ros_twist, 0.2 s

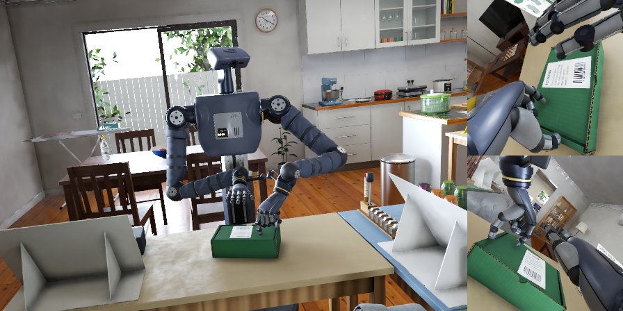R 379 43 115, 56 -2 -83, 83 -3 56, 30, tips 57 103 74, 27 144 97, 5 153 103, -18 145 97, -40 122 86. L 477 136 85, 0 1 -100, -56 83 1, 41, tips 16 -8 124, 15 -85 125, 6 -43 74, -10 -40 66, -21 -39 60. Base. Camera 1801 111 659, -98 -6 -21, -4 99 -9

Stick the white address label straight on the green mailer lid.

right_twist: {linear: {x: 0.084, y: 0.030, z: -0.137}, angular: {x: 0.03, y: 0.47, z: -0.26}}
right_gripper: {position: 0.029}
right_thumb: {thumb_x: 0.000, thumb_y: 0.000, thumb_z: 0.000}
right_index: {index_x: 0.000, index_y: 0.000, index_z: 0.000}
right_middle: {middle_x: 0.001, middle_y: 0.005, middle_z: -0.005}
right_ring: {ring_x: 0.000, ring_y: 0.000, ring_z: 0.000}
right_little: {little_x: 0.000, little_y: 0.000, little_z: 0.000}
left_twist: {linear: {x: 0.000, y: 0.000, z: 0.000}, angular: {x: 0.00, y: 0.00, z: 0.00}}
left_gripper: {position: 0.026}
left_thumb: {thumb_x: 0.000, thumb_y: 0.000, thumb_z: 0.000}
left_index: {index_x: 0.000, index_y: -0.005, index_z: 0.001}
left_middle: {middle_x: 0.000, middle_y: 0.000, middle_z: 0.000}
left_ring: {ring_x: 0.000, ring_y: 0.000, ring_z: 0.000}
left_little: {little_x: 0.000, little_y: 0.000, little_z: 0.000}
cmd_vel: {linear: {x: 0.000, y: 0.000}, angular: {z: 0.00}}
